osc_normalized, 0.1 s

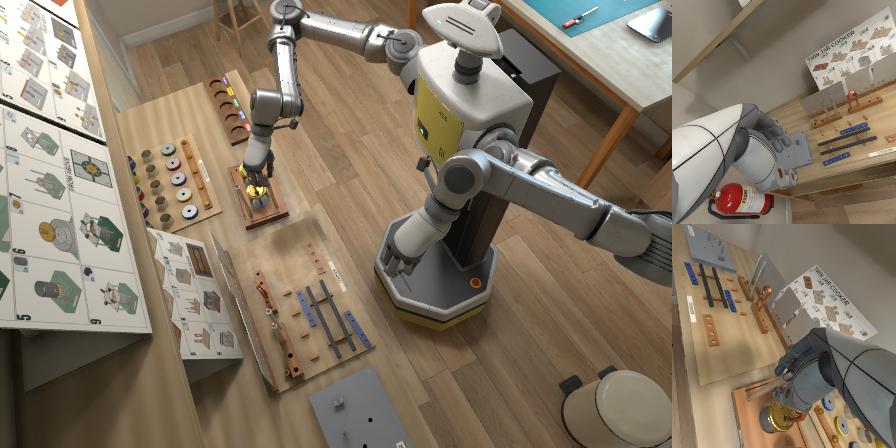R 600 -157 1032, -1 -2 -100, 77 64 -1, 17, tips 16 34 134, 26 67 135, 7 67 135, -11 43 71. L 425 361 1255, 0 0 -100, -96 -26 0, 35, tips 14 -25 134, 26 -77 136, 7 -77 135, -11 -43 71. Base. Camera 657 691 2061, -15 -50 -85, -91 41 -8

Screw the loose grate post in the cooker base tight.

[0.003, -0.004, -0.001, -0.003, 0.002, 0.274, 0.68, 0.000, 0.000, 0.000, 0.000, 0.000, 0.000, 0.000, 0.000, 0.000, 0.000, 0.000, 0.000, 0.000, 0.000, 0.000, 0.000, 0.000, 0.000, 0.32, 0.000, 0.000, 0.000, 0.000, 0.000, 0.000, 0.000, 0.000, 0.000, 0.000, 0.000, 0.000, 0.000, 0.000, 0.000]
